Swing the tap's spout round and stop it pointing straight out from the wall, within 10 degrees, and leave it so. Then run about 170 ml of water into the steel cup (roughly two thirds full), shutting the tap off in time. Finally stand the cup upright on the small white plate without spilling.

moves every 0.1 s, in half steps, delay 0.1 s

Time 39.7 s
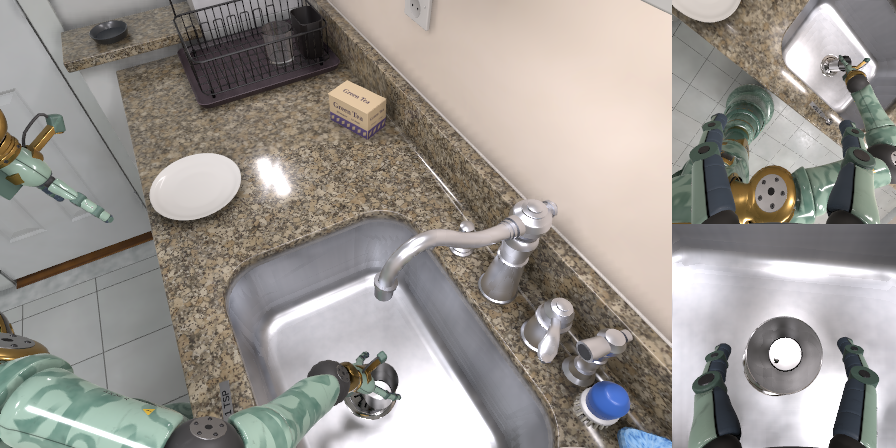C553 R505700316551579533557498418077t500455597i500543598e454622268 L414595333523597512586486451083t500550596i500451597e345568347

R522414492487476469500t500509499i500490499
R536406488482470462500t500507500i500489500e487462474
R545408485479470460500t500506500i500489500
R553414481475472457500t500505500i500488500
R558418479471474456500t500506500i500495500
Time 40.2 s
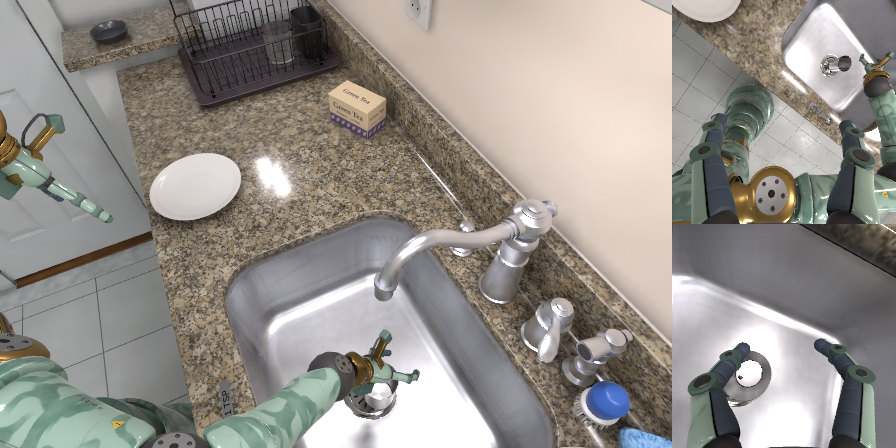C553 R515678314566567535569467435048t500469597i500527597e451612262 L414595333523597512586486451083t500550596i500451597e345568347

R559420478468478457500t500507500i500495500
R560422476465482457500t500507500i500496500
R558422475463488457500
R557426477459492459500t500505500
R558430479454498461500t500505499i500492498
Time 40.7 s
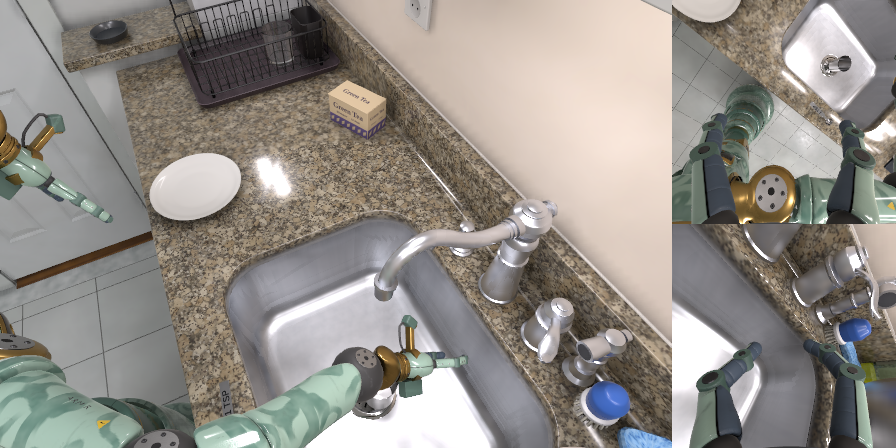C553 R531657308583548529556425464031t500478596i500520597e450607262 L414595333523597512586486451083t500550596i500451597e345568347

R559436481453502462500t500501500i500499500
R561450485455502469500t500501500i500501500
R560466489460504476500
R549484493473504483500
R535496495483502489500
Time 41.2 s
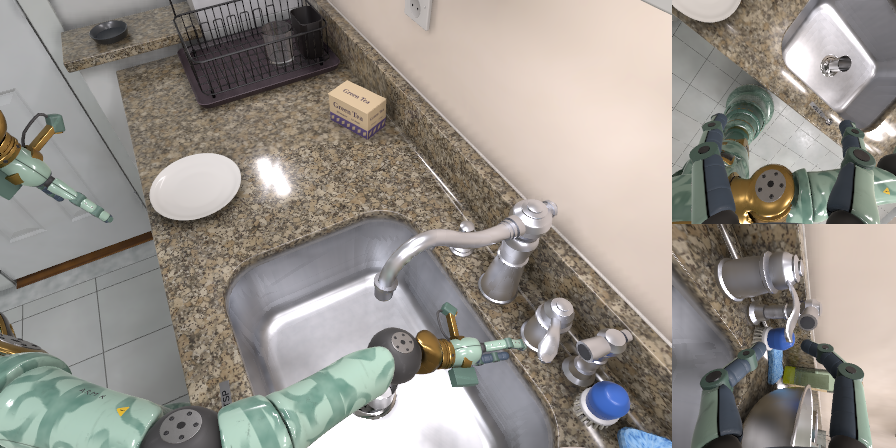C553 R548644304594531513531405497027t500481596i500518597e454612268 L414595333523597512586486451083t500550596i500451597e345568347

R521500496489502494500t500499500
R510502498493500497500
hold
hold
hold
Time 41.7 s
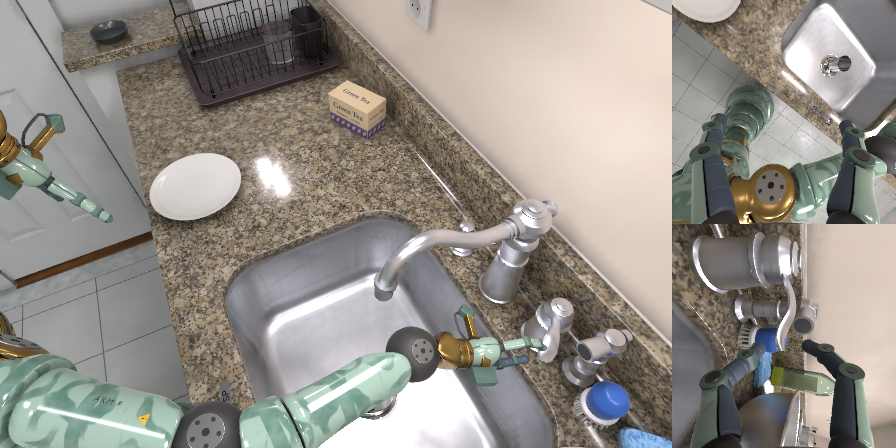C553 R554645304596528510528404504028t500480596i500519597e455624272 L414595333523597512586486451083t500550596i500451597e345568347

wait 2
R493496497
hold
R491496498
hold
R494498498
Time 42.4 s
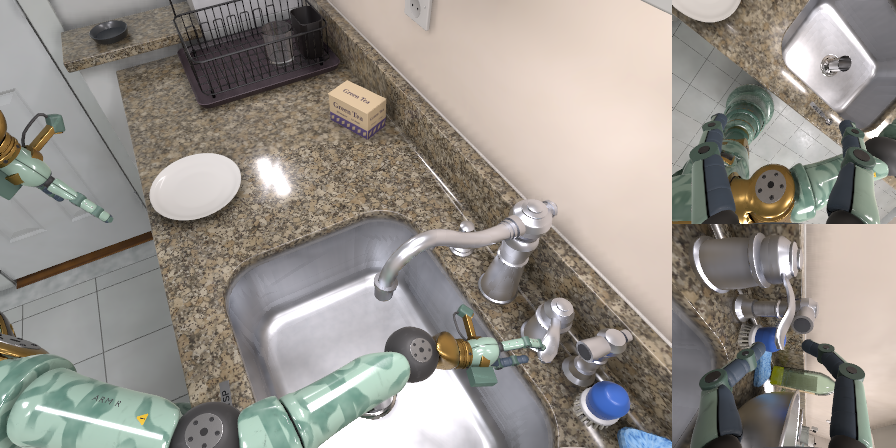C553 R553644304596528510528404504028t500480596i500519597e455623272 L414595333523597512586486451083t500550596i500451597e345568347

hold
R500498497t500505500i500495500
R510500498
R518504499t500505500i500495500
R524508502t500505500i500495500
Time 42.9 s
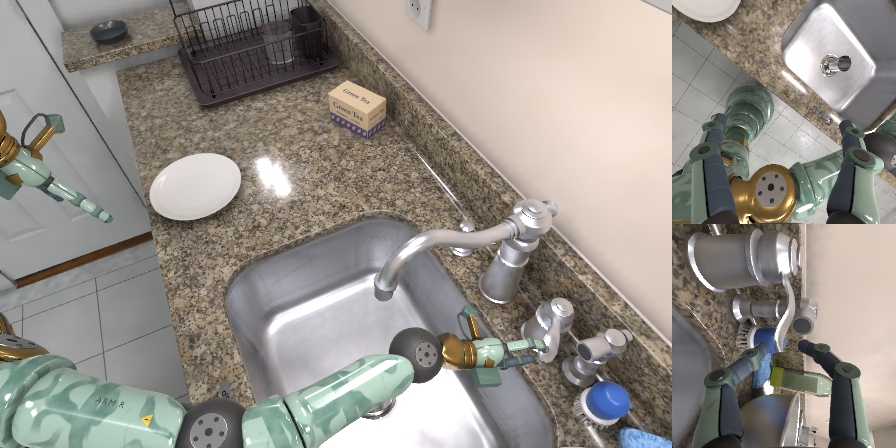C553 R555645304596528510528404504020t500484596i500515597e455626274 L414595333523597512586486451083t500550596i500451597e345568347

R519508502t500505500i500495500
R507504503500500500500t500505500i500495500
R500498500t500505500i500497500
Rt500505500i500500499
R494500498t500505500
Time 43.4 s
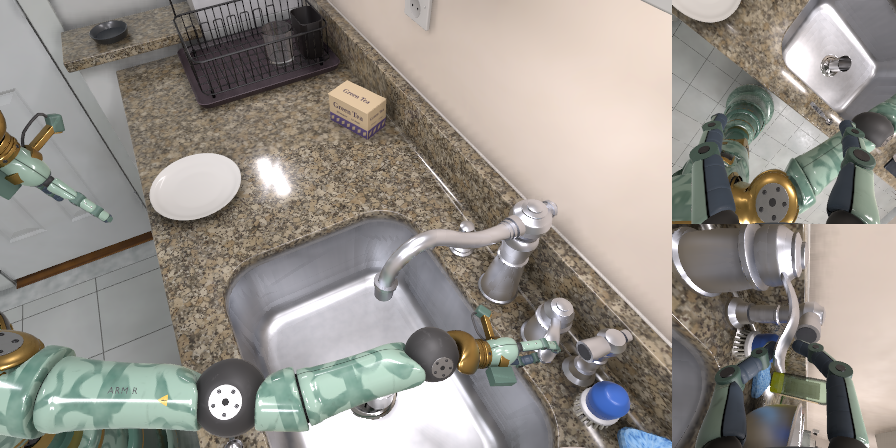C553 R560646304596528510527404504009t500492596i500511597e456631287 L414595333523597512586486451083t500550596i500451597e345568347

R493506497t500505500
R491512495t500508495i500485494
R491516495t500516489i500470484
R493518497t500520483i500462472
R493514497i500464473
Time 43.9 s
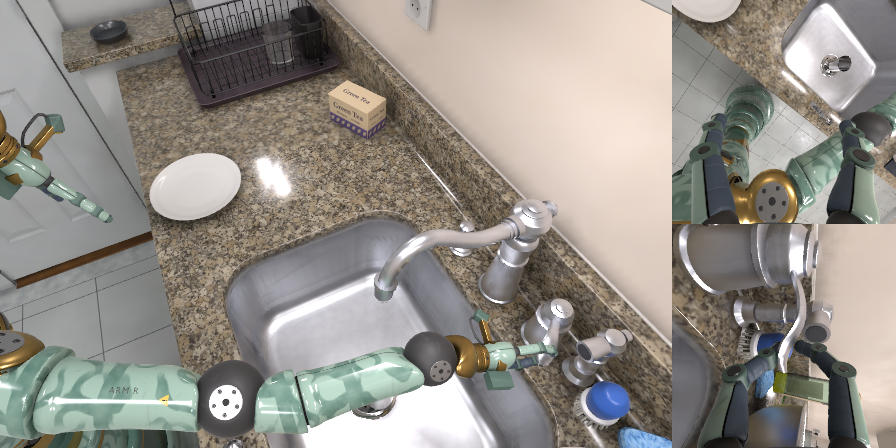C553 R560649304596527510527404504005t500497595i500513596e456632287 L414595333523597512586486451083t500550596i500451597e345568347

R493510499
hold
hold
hold
hold
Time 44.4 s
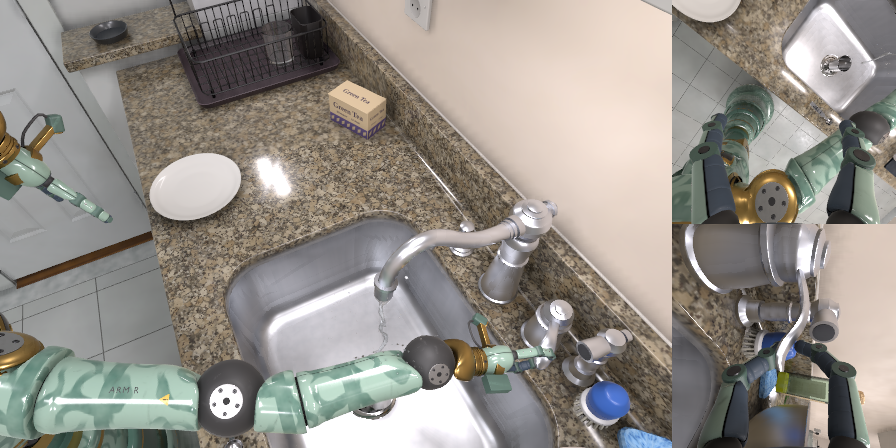C553 R559651304596527510527404503006t500497595i500513596e456633287 L414595333523597512586486451083t500550596i500451597e345568347

hold
hold
hold
hold
hold
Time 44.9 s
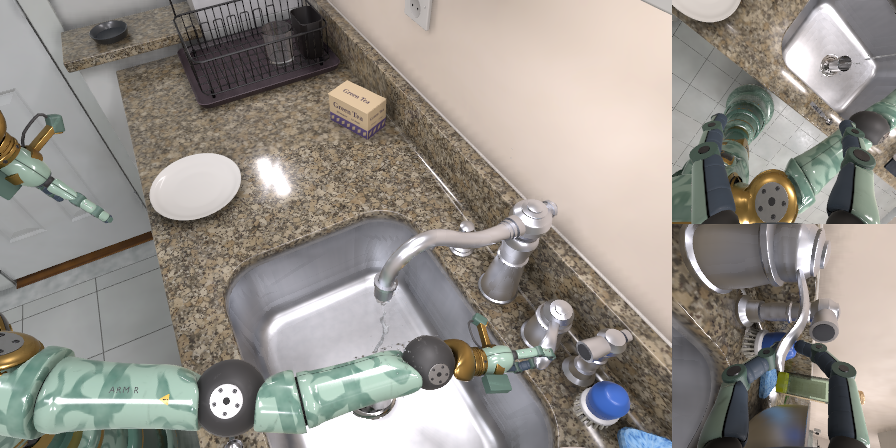C553 R559651304596527510527404503006t500497595i500513596e456633287 L414595333523597512586486451083t500550596i500451597e345568347

hold
hold
hold
hold
hold
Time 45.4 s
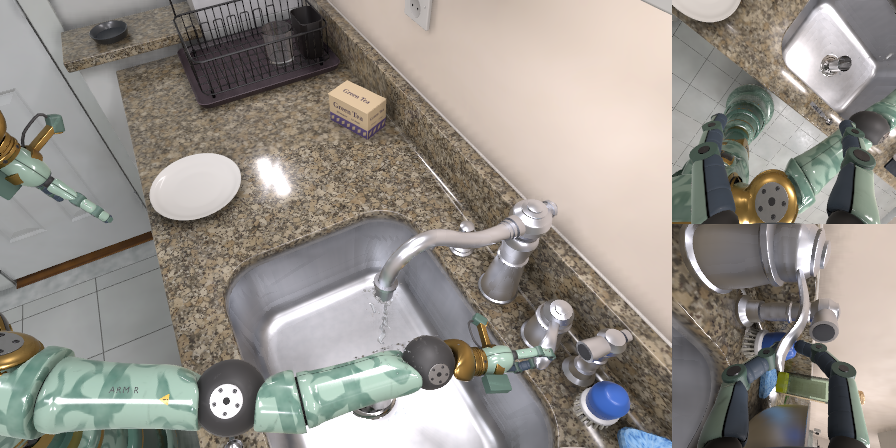C553 R559651304596527510527404503006t500497595i500513596e456633287 L414595333523597512586486451083t500550596i500451597e345568347

hold
hold
hold
hold
hold
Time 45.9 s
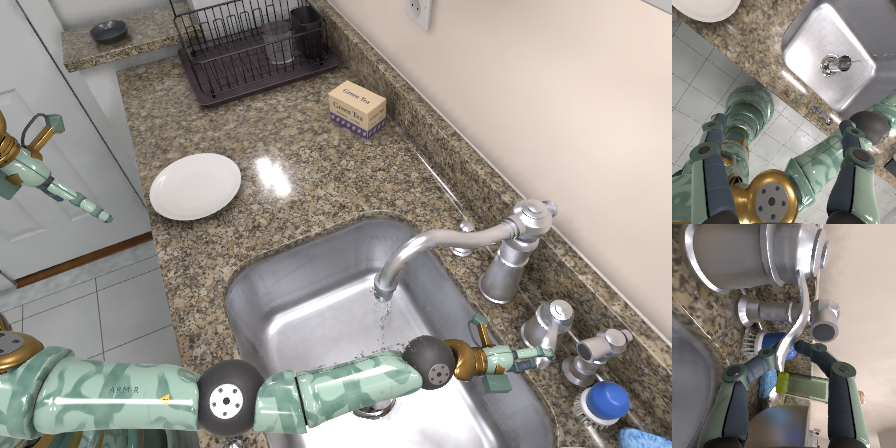C553 R559651304596527510527404503006t500497595i500513596e456633287 L414595333523597512586486451083t500550596i500451597e345568347

hold
hold
hold
hold
hold
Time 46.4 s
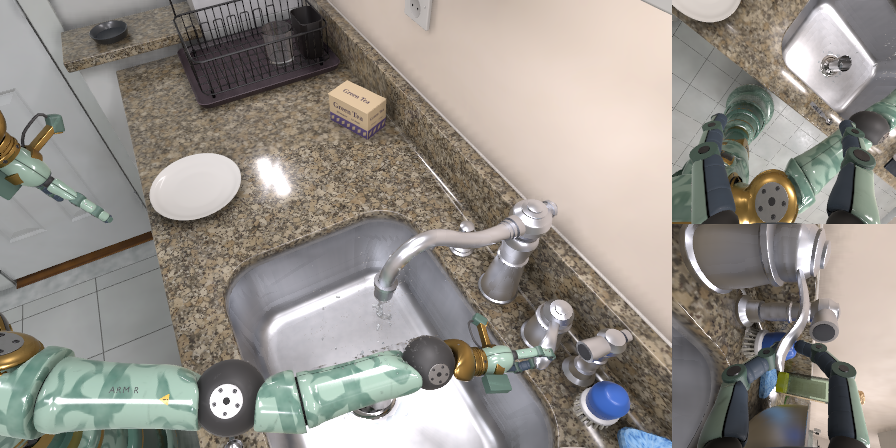C553 R559651304596527510527404503006t500496595i500513596e456633287 L414595333523597512586486451083t500550596i500451597e345568347

hold
hold
hold
hold
hold
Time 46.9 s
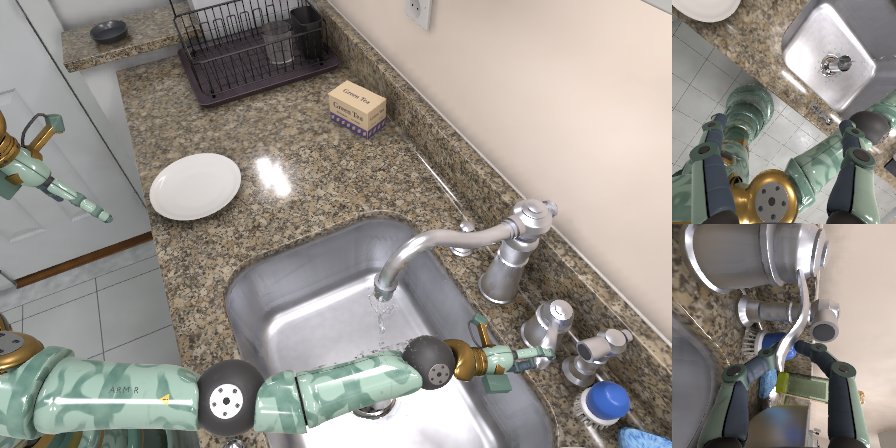C553 R559651304596527510527404503006t500496595i500513596e456633287 L414595333523597512586486451083t500550596i500451597e345568347

hold
hold
hold
hold
hold
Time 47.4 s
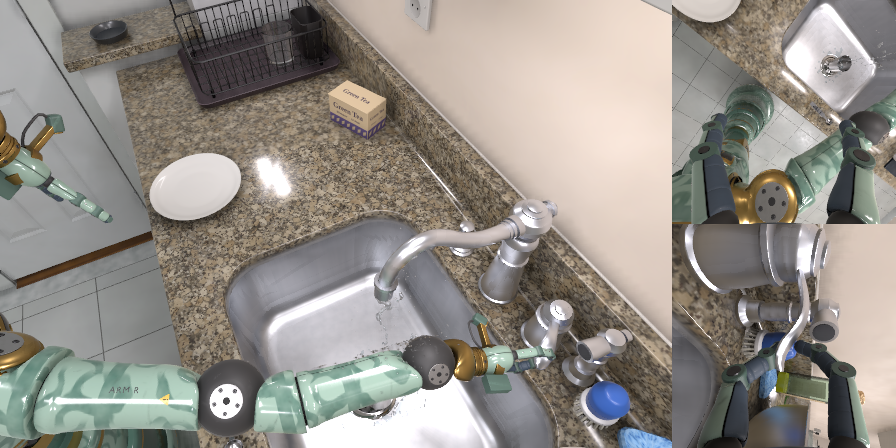C553 R559651304596527510527404503006t500496595i500513596e456633287 L414595333523597512586486451083t500550596i500451597e345568347

hold
hold
hold
hold
hold
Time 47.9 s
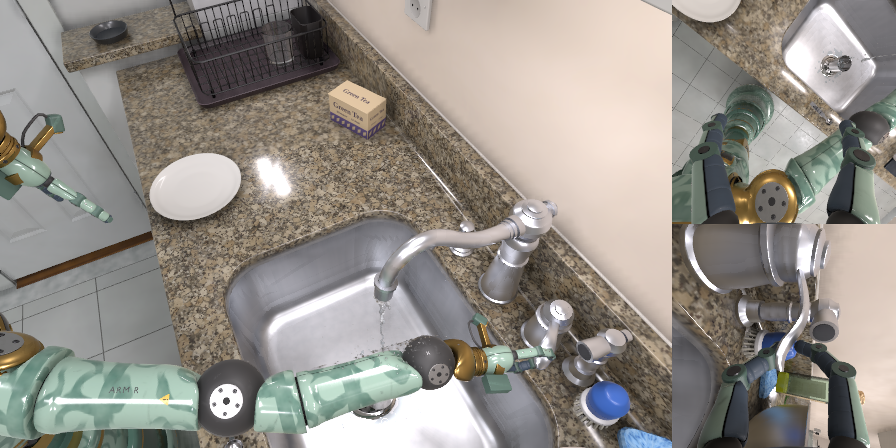C553 R559651304596527510527404503006t500496595i500513596e456633287 L414595333523597512586486451083t500550596i500451597e345568347

hold
hold
hold
hold
hold
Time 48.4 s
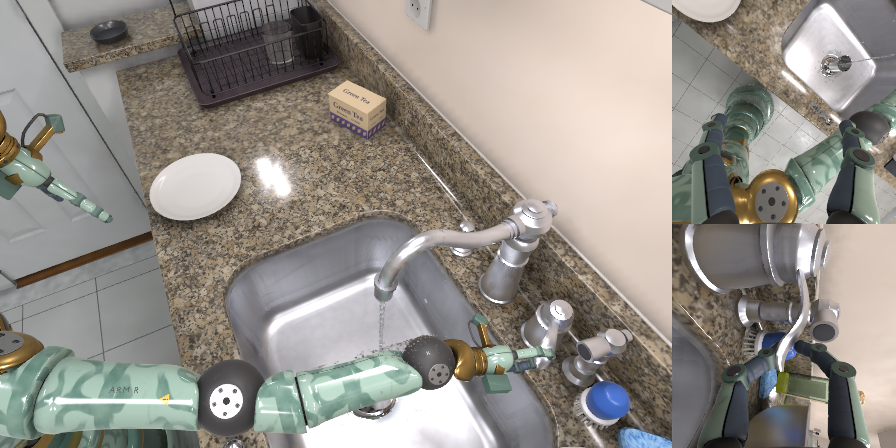C553 R559651304596527510527404503006t500496595i500513596e456633287 L414595333523597512586486451083t500550596i500451597e345568347

hold
hold
hold
R494498501
R494496501
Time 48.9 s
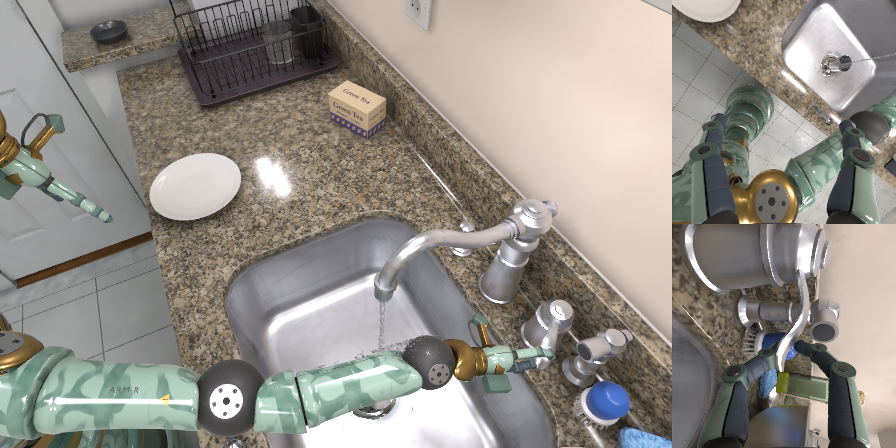C553 R559651304596527510527404503006t500496595i500513596e456633287 L414595333523597512586486451083t500550596i500451597e345568347

R496486502
R495476503
R495472503
R495474503
R495480503t500523483i500468475
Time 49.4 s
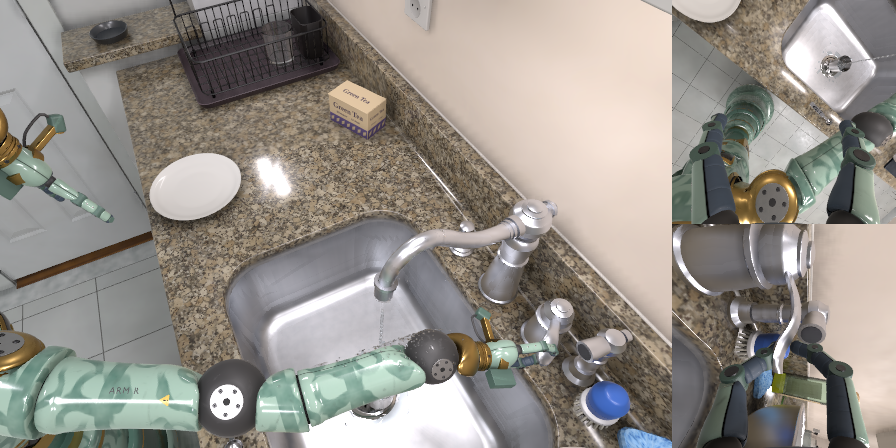C553 R560647304596528510527404503004t500495596i500509596e456631287 L414595333523597512586486451083t500550596i500451597e345568347

hold
Rt500523484i500471477
hold
hold
hold
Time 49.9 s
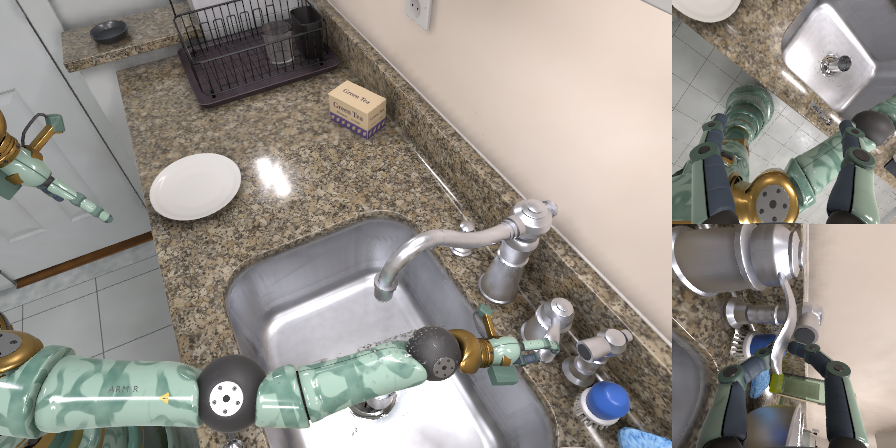C553 R560646304596528510528404504004t500493596i500508595e457630288 L414594333523597512586486451083t500550596i500451597e345568347

R492496501t500517490i500479487
R490498500t500504498i500494498
Rt500498500i500501500
Rt500496500i500503500
R491496498t500492500i500506500
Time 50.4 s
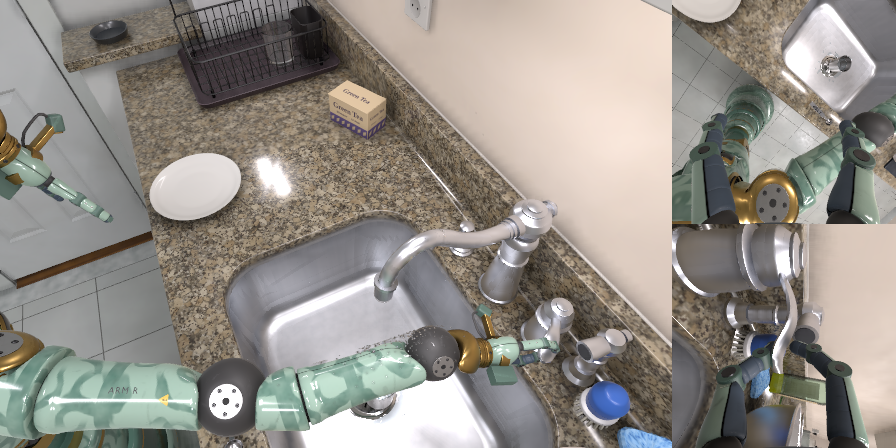C553 R560646305596528510527404504008t500491596i500510596e456631287 L414595333523597512586486451083t500550596i500451597e345568347

R488492498t500479500i500521500
R484492495t500471500i500530501
R478492492t500468500i500533501
R473492492503500500500t500480500
R469492493504500501500t500489499
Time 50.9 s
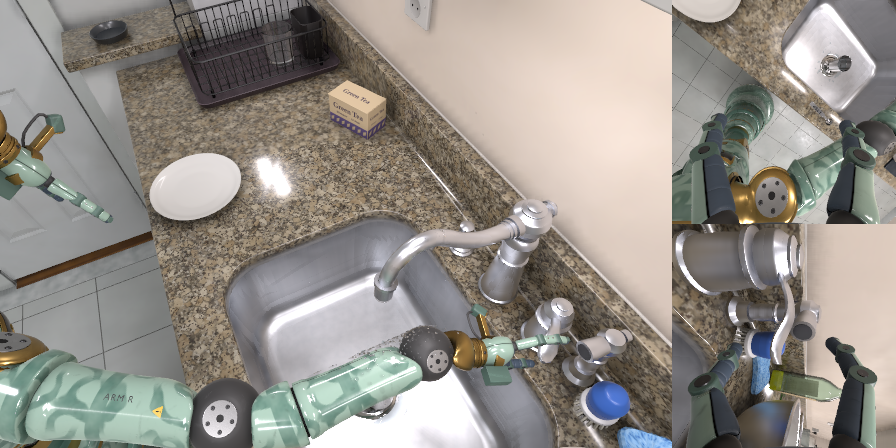C553 R557645304596528510528404503076t500456597i500543598e456630281 L414595333523597512586486451083t500550596i500451597e345568347

R465492495504500501500i500503499
R463492498507500503500
R456494501511500506500
R450500498517500511500
R440508495523500519500
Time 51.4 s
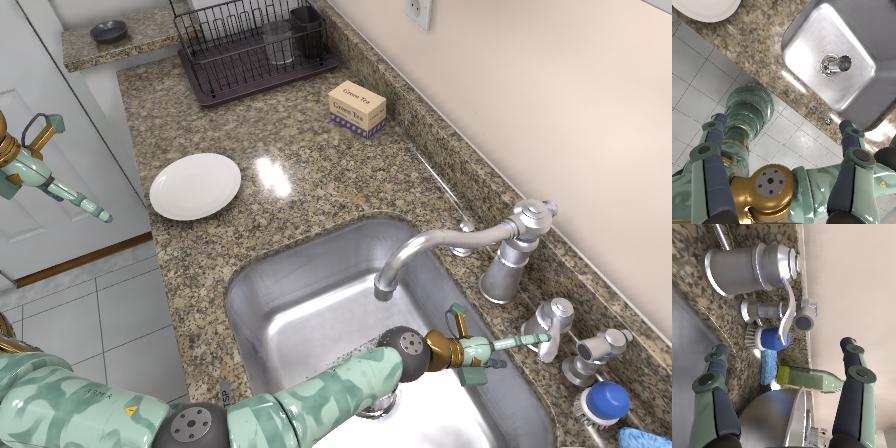C553 R549644304594531512531405498083t500450596i500549597e455616270 L414595333523597512586486451083t500550596i500451597e345568347

R433520495533502526500
R429536499539506534500
R429552505544508541500
R430564511545512543500
R431570516545516543500
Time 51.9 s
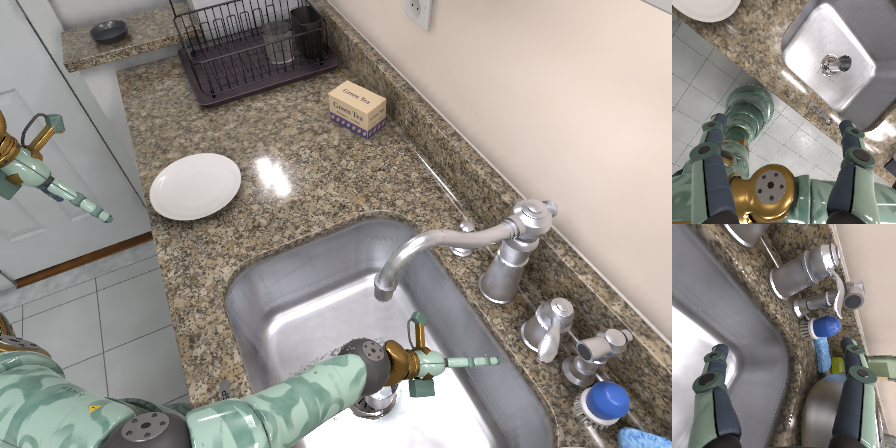C553 R532654304583551522556424467083t500450596i500549597e450602264 L414595333523597512586486451083t500550596i500451597e345568347

R433574520540520543500
R434578524539526541500
R435582527537530540500
R436584528534534538500
R443592526531536535500
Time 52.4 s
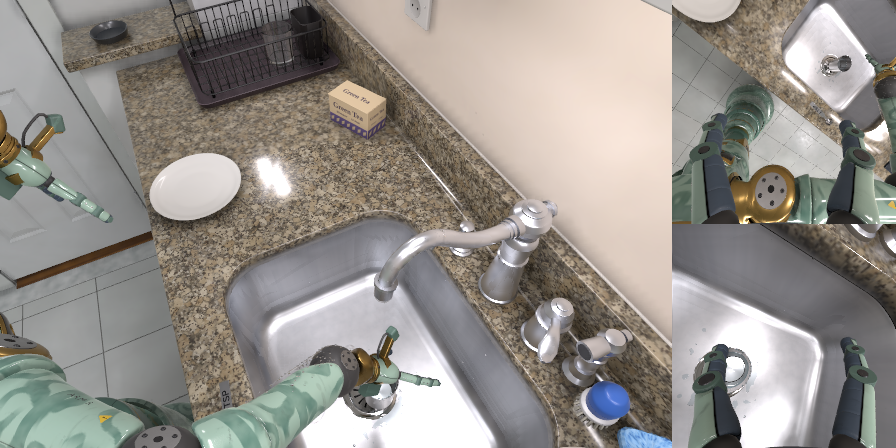C553 R514675311565571528565467432083t500450596i500549597e450606262 L414595333523597512586486451083t500550596i500451597e345568347

R452596525528534533500
R465590518522530528500
R477578510515524523500
R488556503509514515500
R493534499504508508500
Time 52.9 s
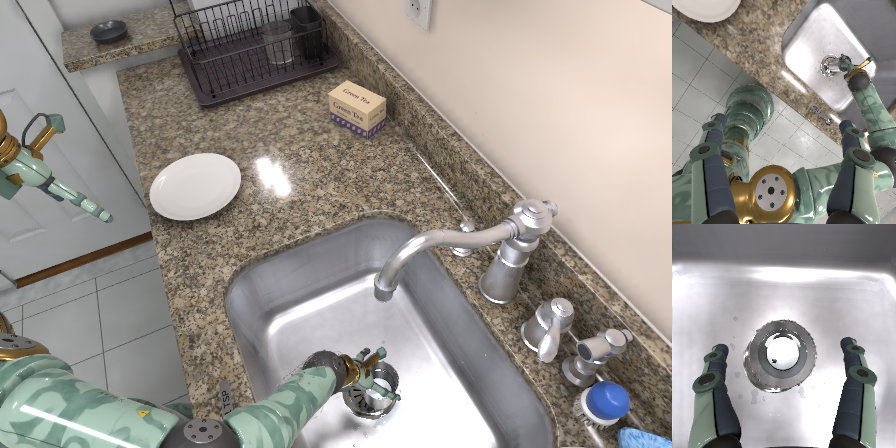C553 R505699316552581527548498413083t500450596i500549597e454620267 L414595333523597512586486451083t500550596i500451597e345568347

R496514499
hold
hold
hold
hold
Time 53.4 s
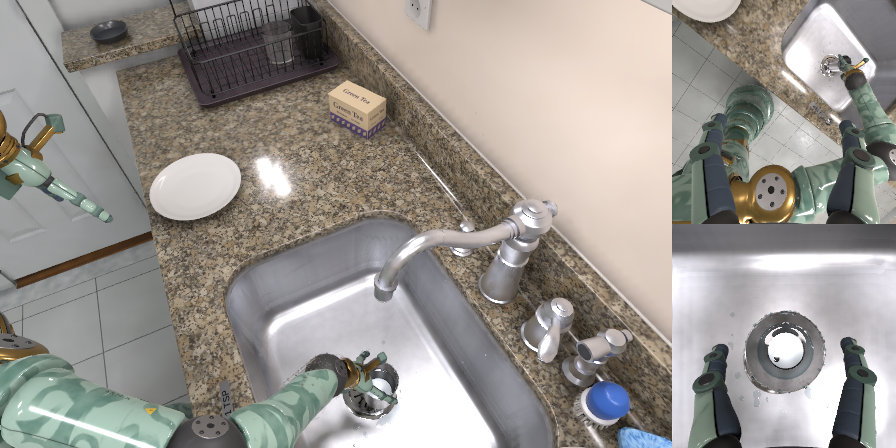C553 R505702316551582527546500411083t500450596i500549597e454623269 L414595333523597512586486451083t500550596i500451597e345568347

hold
R498498499
R501498498
hold
hold
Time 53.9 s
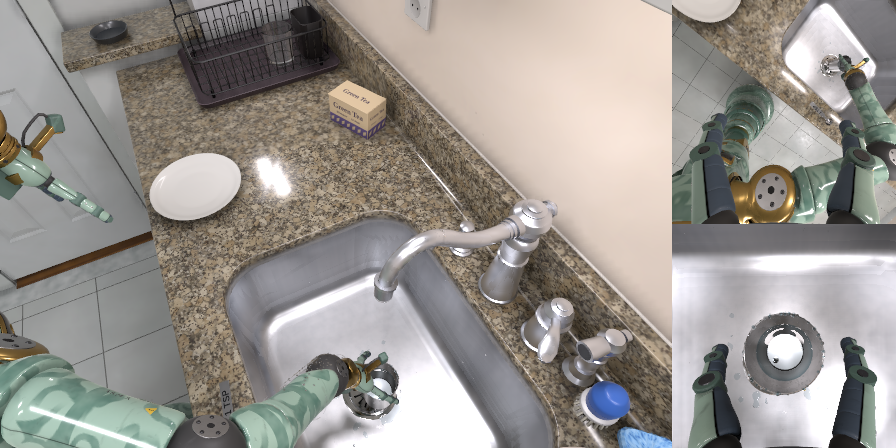C553 R505702316551582527546500411083t500450596i500549597e454623269 L414595333523597512586486451083t500550596i500451597e345568347

hold
R496506499t500505500i500495500
R497518497
R497532497t500505500
R497540497t500504500i500496500
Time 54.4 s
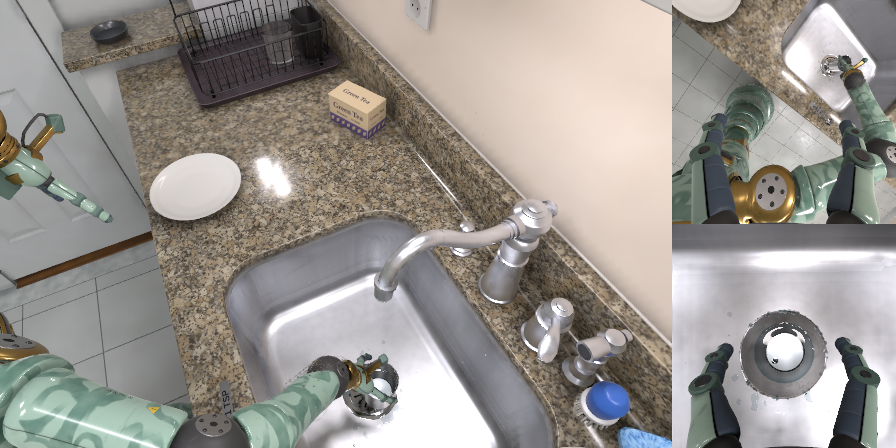C553 R505705316551582527546500411079t500455597i500544597e454625269 L414595333523597512586486451083t500550596i500451597e345568347

R497532497t500504500i500496500
R497520497i500496500
R496508499t500503500i500496500
Ri500496500
Rt500501500i500496500
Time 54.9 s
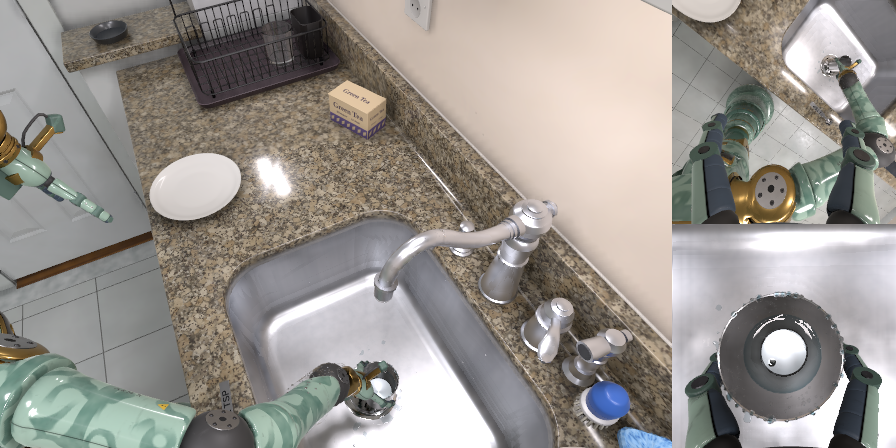C553 R505712316551582527547500411068t500460597i500539597e454630272 L414595333523597512586486451083t500550596i500451597e345568347

Rt500498500i500496500
Ri500496500
Rt500505500i500495500
Rt500514501i500483500
R497488500t500521500i500472497
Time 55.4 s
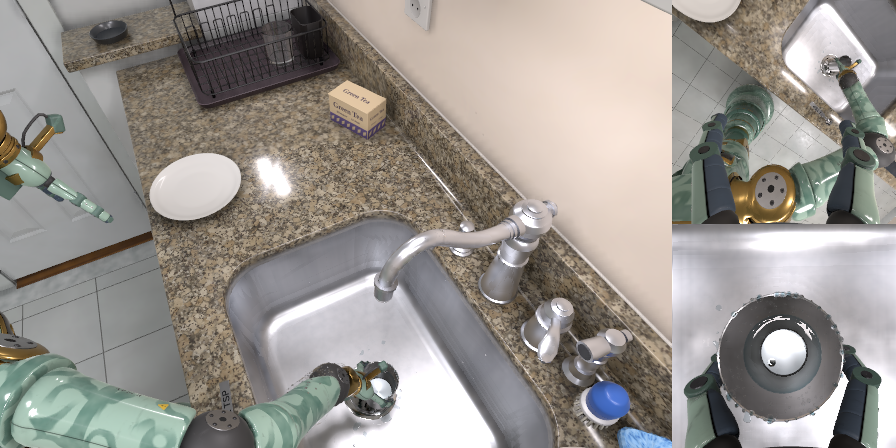C553 R505712316551582527547500411065t500460596i500536597e454630272 L414595333523597512586486451083t500550596i500451597e345568347

R497476497t500520500i500469495
R497454497t500520499i500468494
R494434501500498500500
R489412507500494500500
R482398513500492500500i500469494
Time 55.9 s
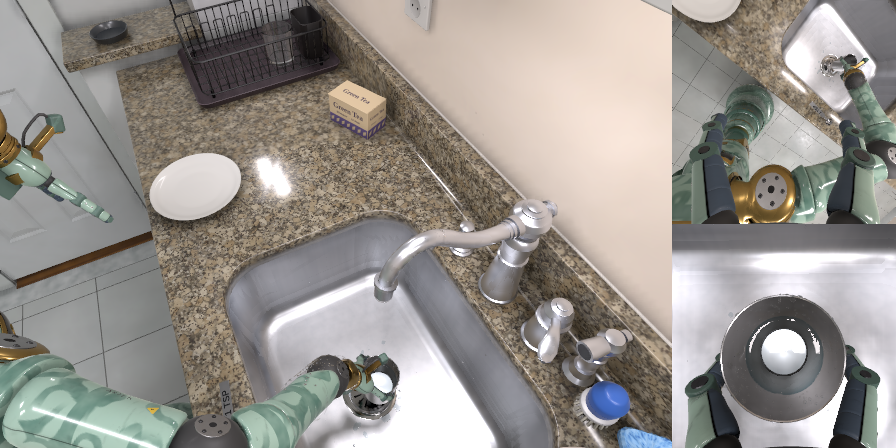C553 R505701316551582527547500412062t500463597i500535597e454624269 L414595333523597512586486451083t500550596i500451597e345568347

R471396523500492500500
R461400533500492500500
R453406542502492501500
R447412547502492501500
R442418553500492500500
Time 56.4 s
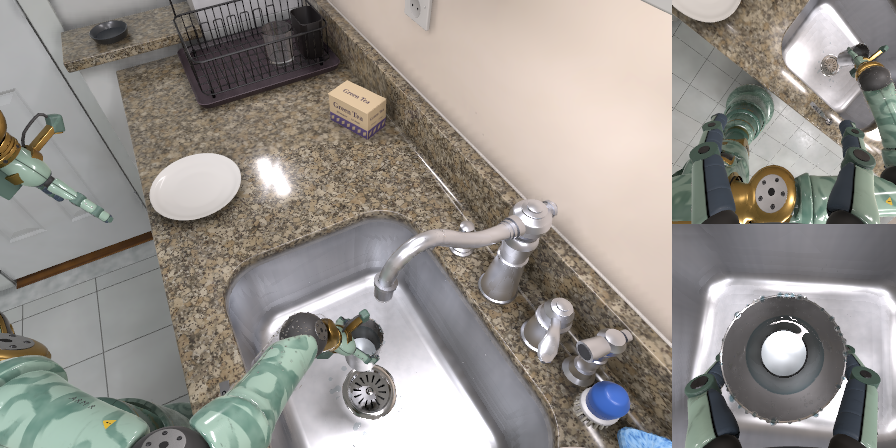C553 R496675325548582531554500416062t500463597i500535597e451609263 L414595333523597512586486451083t500550596i500451597e345568347

R437424557501490498500
R434430560501490498500
R431436560500490500500
R429442563500490500500
R426448564500488500500
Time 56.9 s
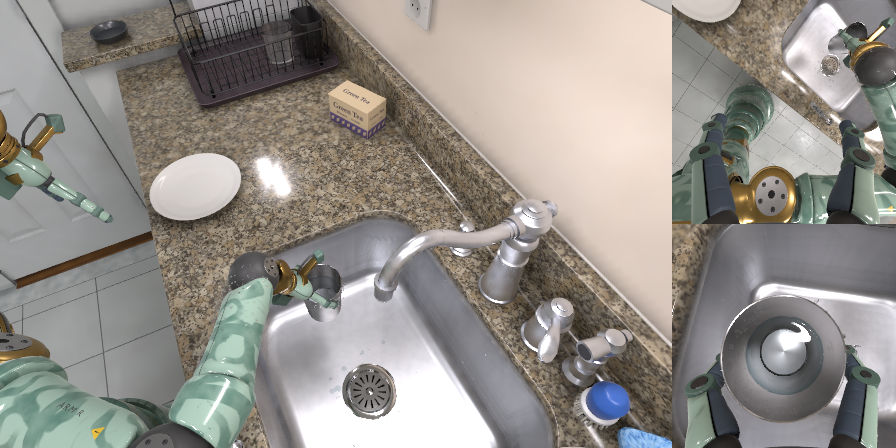C553 R480657341546582535561500421062t500463597i500535597e451609263 L414595333523597512586486451083t500550596i500451597e345568347

R425454565500486500500
R425460565500486500500
R426466564500486500500
R426472561500484500500e505560589
R423476564500484500500
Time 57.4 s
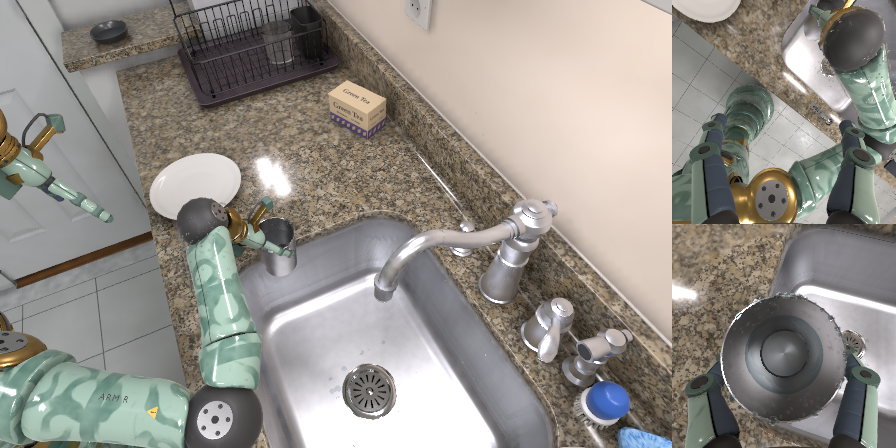C553 R460647358541582541571500429062t500463597i500535597e456627279 L414595333523597512586486451083t500550596i500451597e345568347

R421478567500482500500
R421480570500482500500
R421482573500482500500
R420486574500480500500e475502592
R421488575500480500500e471490587
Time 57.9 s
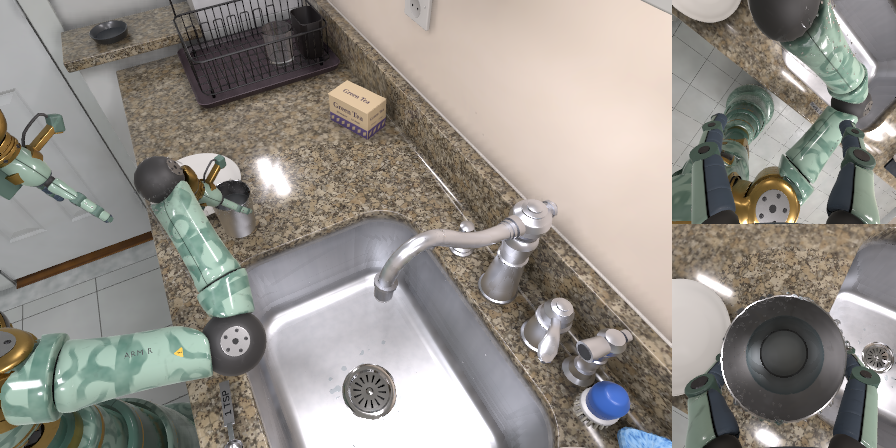C553 R440642377533582547581500442062t500463597i500535597e453637306 L414595333523597512586486451083t500550596i500451597e345568347

R423490577500480500500
R425492578500480500500
R426496582502480501500
R429500582502480501500
R436506574500482500500
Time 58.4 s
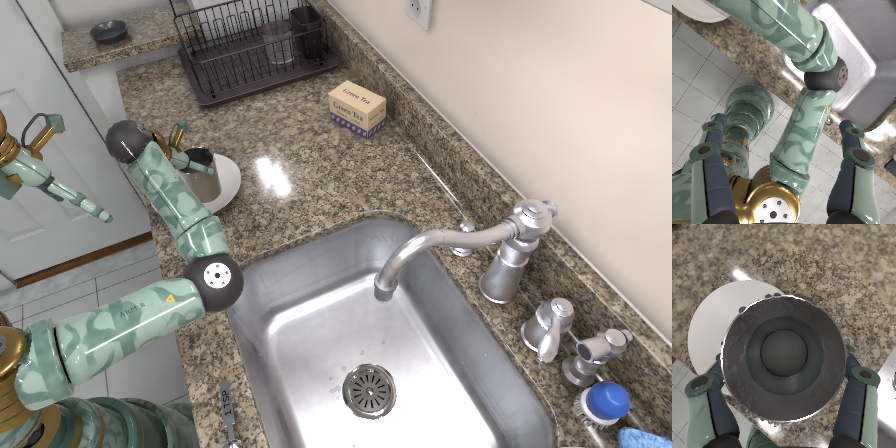C553 R420641399524582552591500458062t500463597i500535597e443635328 L414595333523597512586486451083t500550596i500451597e345568346

R446510564501486498500
R465516541501490498500
R481520518
R492522504
R496518499
